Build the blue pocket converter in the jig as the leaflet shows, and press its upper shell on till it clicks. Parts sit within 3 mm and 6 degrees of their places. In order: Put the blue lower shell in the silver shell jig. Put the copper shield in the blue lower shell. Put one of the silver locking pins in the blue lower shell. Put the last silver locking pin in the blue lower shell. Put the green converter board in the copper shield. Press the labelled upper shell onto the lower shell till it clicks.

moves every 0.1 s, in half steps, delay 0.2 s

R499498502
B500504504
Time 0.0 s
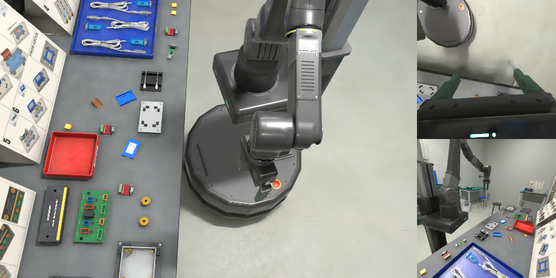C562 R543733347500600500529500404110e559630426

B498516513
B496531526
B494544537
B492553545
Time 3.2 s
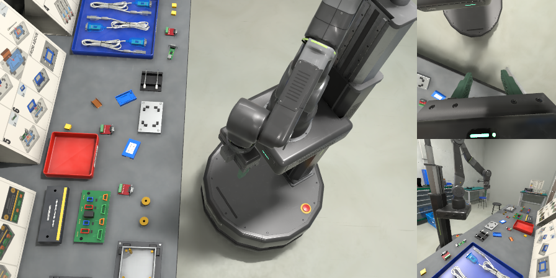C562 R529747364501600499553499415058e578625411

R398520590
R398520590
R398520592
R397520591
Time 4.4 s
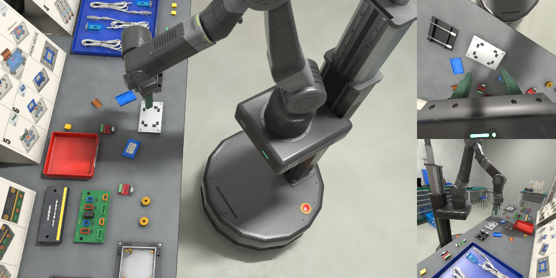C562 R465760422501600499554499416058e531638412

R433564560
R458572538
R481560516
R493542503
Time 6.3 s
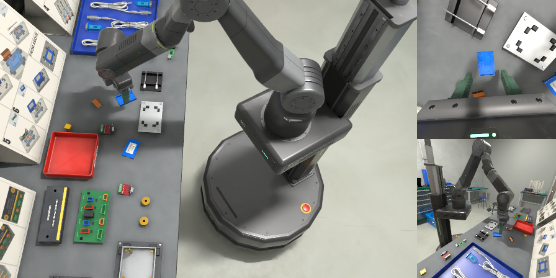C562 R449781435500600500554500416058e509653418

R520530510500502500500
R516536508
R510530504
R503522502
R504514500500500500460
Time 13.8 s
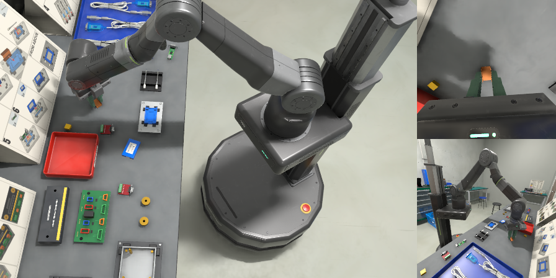C562 R429789431500600500573500568019e496668415

R503478499
R508458498502502501500
R533446492502512501500
R563450482500524500500
R583466476498540499500
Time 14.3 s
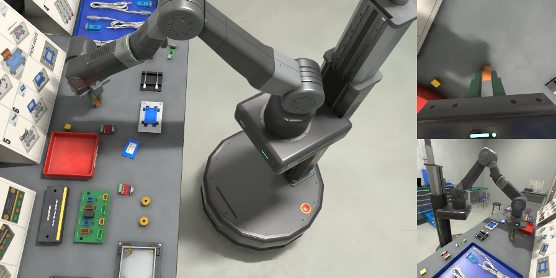C562 R430784431500600500574500567019e500662415

R594484473499552497500
R597496473501558498500
R597498473500558500500
R597500473500554500500
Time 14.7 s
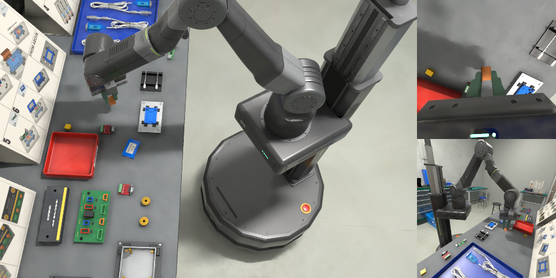C562 R447778426500600500591500541019e512651412

R593504475500548500500
R576508479501532498500
R556512485499518497500
R534514490
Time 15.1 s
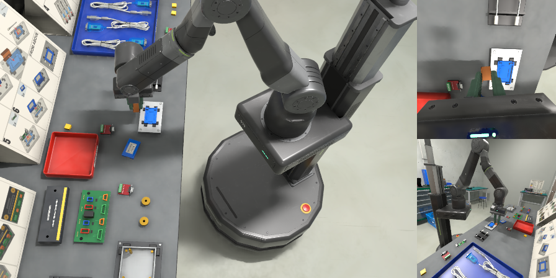C562 R467779420499600500600500504019e521644409

R520514494
R511512497500500500500
R506508499
hold
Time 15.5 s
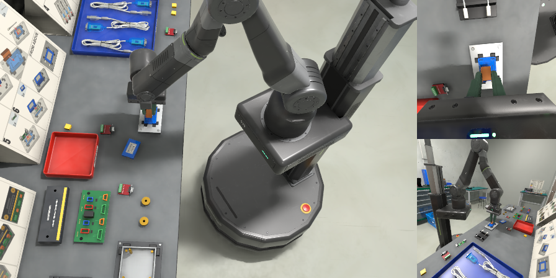C562 R473782419501600500600499499019e520644408

hold
hold
R502504501
R503508499
R503510499499498502500
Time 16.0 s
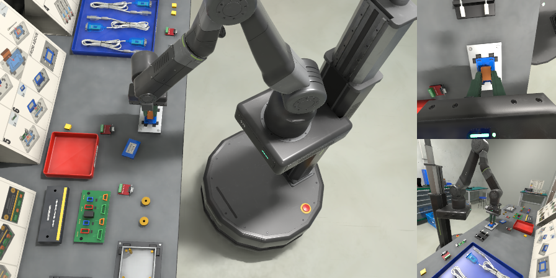C562 R474783418501600500600499499019e520645408

R503508499
R502506501
R502504501
hold
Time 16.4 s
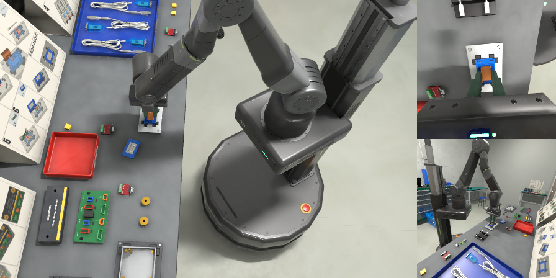C562 R474785418500600500600500500019e518646408

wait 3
R503498499500500500515
R503498499500500500508
hold
hold
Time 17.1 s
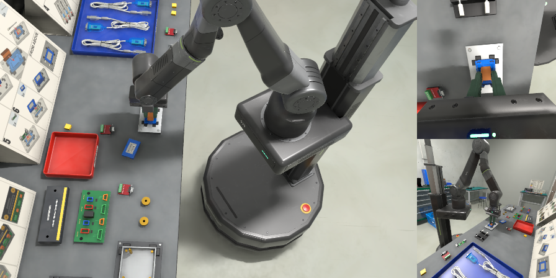C562 R474786419500600500600500500019e518646408

hold
hold
R503492499
R503480499
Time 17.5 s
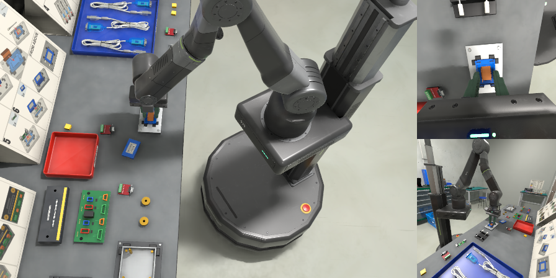C562 R474786419500600500600500500027e518646408

R499472513
R492474535
R486480564500502500496
R478488590
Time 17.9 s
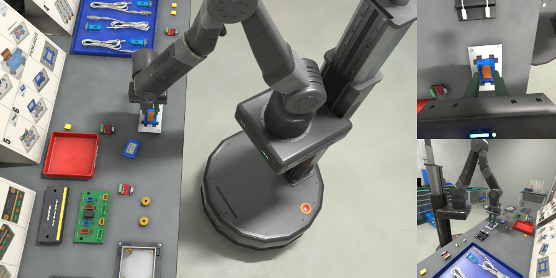C562 R473781422500600500600500500027e521644411

R479498595
R481504580
R487506555
R493506538
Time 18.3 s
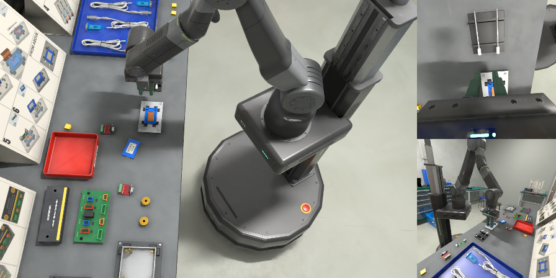C562 R468780440500600499600500499023e518646421

R497506524
R499508513502502501500
R500508504
R502504501
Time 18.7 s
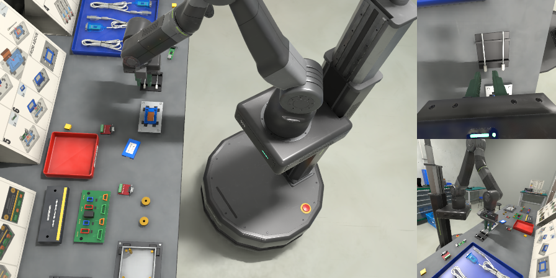C562 R467782446500600500600500499023e516648424

R502502501
hold
hold
hold
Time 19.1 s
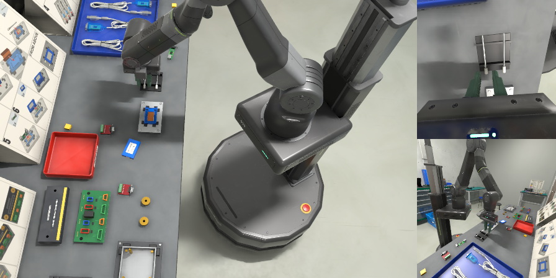C562 R467783447500600500600500499023e515648424

R501512498
R501524498
R501526498
R501516498500500500478
R504506498
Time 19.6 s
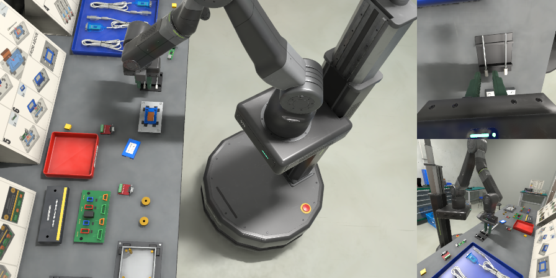C562 R466787446500600500600500499023e512651425

hold
hold
hold
hold
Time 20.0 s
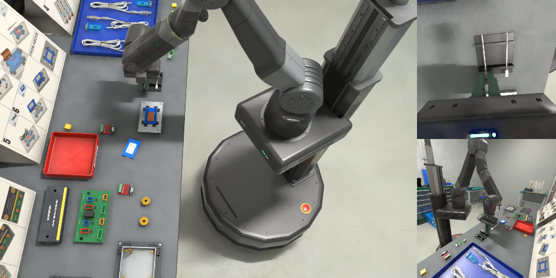C562 R466788446500600500600500499005e512651425

hold
R503496499
R503494499
hold
R503492499
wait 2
R503490499
hold
R502488501
R501490498
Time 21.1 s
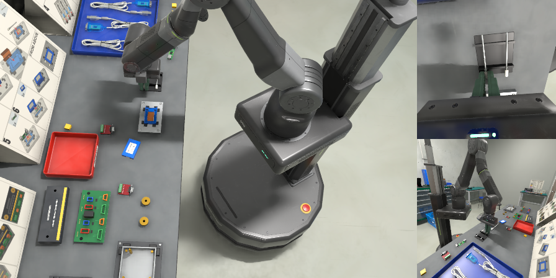C562 R466787446500600500600500499005e513650425

R502478489
R505466473
R509468435500498500500
R513478400
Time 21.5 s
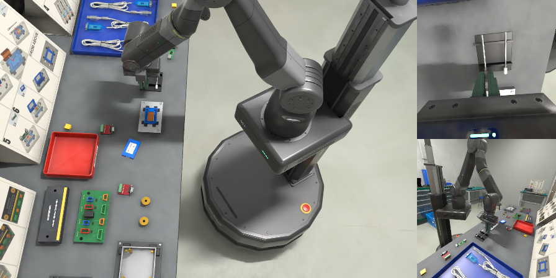C562 R466784445500600500600500498005e516648423

R513490379
R515498377
R513508400
R510512426
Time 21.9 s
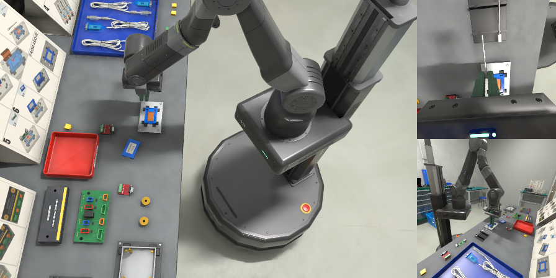C562 R469780424500600500600500499005e520645409

R507514455
R504514474
R503512488
R502508497
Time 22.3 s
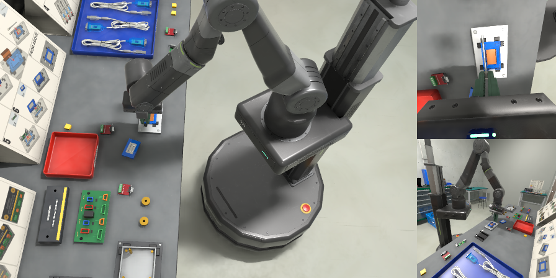C562 R471783410500600500600500499005e520646403

R503504499
hold
hold
hold
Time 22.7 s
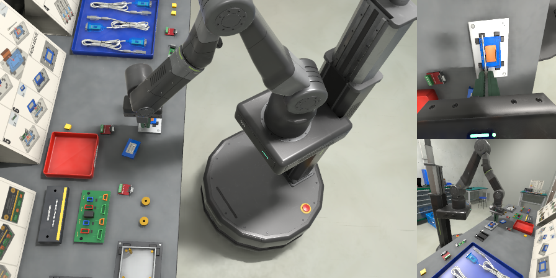C562 R471784408500600500600500499005e519647402

R502502501
R502508501
R502510501
R502508501
R503506499
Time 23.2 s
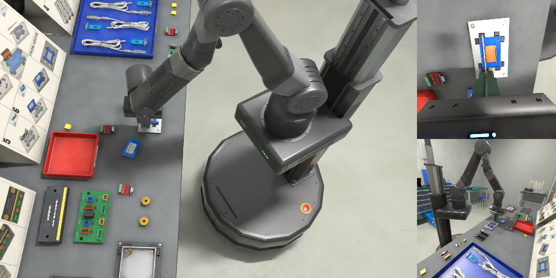C562 R471786409500600500600500499005e517647402

R503506499
hold
hold
R503500499500498500514
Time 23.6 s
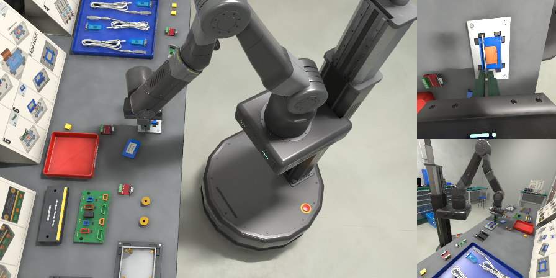C562 R471787409500600500600500499005e517648402

R503500499500498500509
hold
R502500501
hold
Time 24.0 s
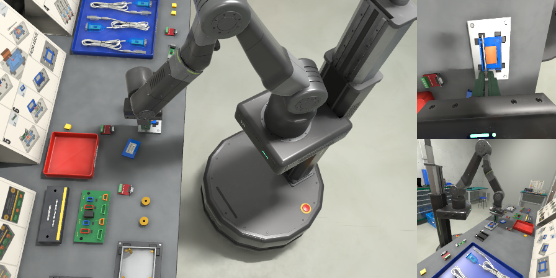C562 R471787409500600500600500500019e517648402

hold
hold
hold
R503488499
R503470499
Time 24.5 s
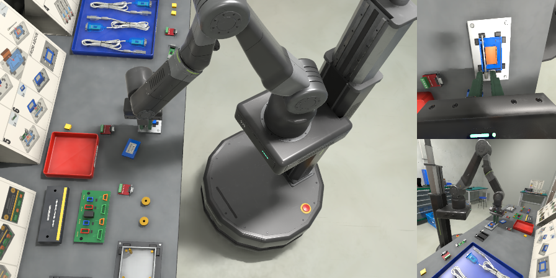C562 R471787409500600500600500500014e516648402

R505462515500500500508
R509468543
R514478579500502500500
R521488611
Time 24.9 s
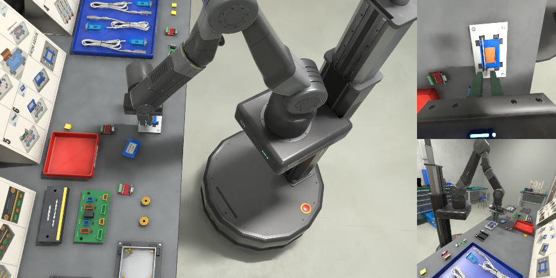C562 R471781413500600500600500500022e521644405

R523496620
R522502610
R518506586
R513508559
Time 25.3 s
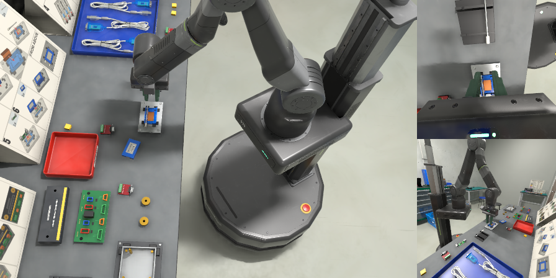C562 R475780436500600500600500499022e522643418

R506508536
R504508521
R503508511
R502506504500502500500
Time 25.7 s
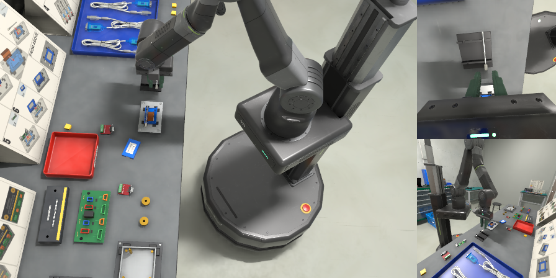C562 R477782446500600500600500499022e520644424

hold
R503500499
hold
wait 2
R501512498
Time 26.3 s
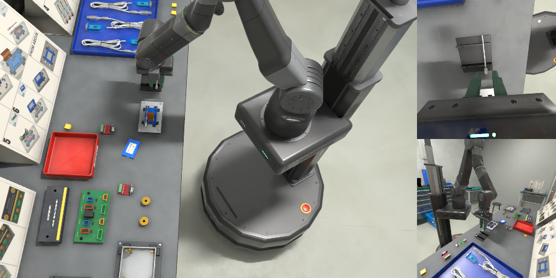C562 R477783446500600500600500499022e520645424

R501526498
R501526498
R501516498502500501478
hold
hold
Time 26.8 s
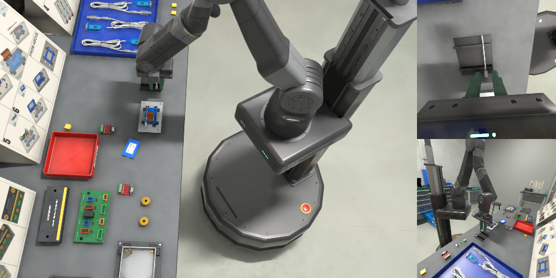C562 R476787446500600500600500499022e516648425

hold
hold
hold
hold
hold
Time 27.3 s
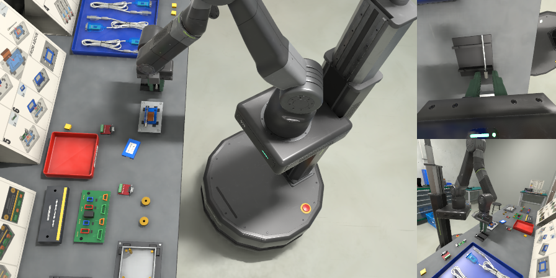C562 R477788446500600500600500499022e516648425

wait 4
R503496499
R503494499
hold
R503492499500500500500
hold
R503490499
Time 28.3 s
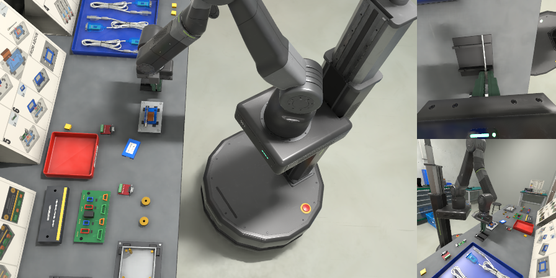C562 R476788446500600500600500499005e516648425

hold
R503488499
R501492498
R502480489
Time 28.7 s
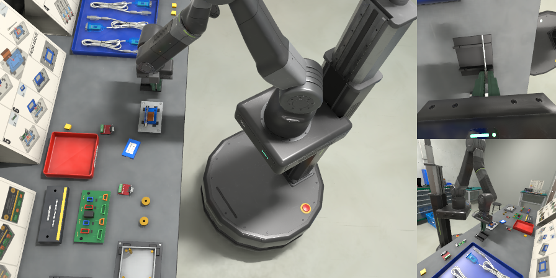C562 R477787446500600500600500499005e517647424

R502466473
R502466436
R503478401
R502490379500498500500
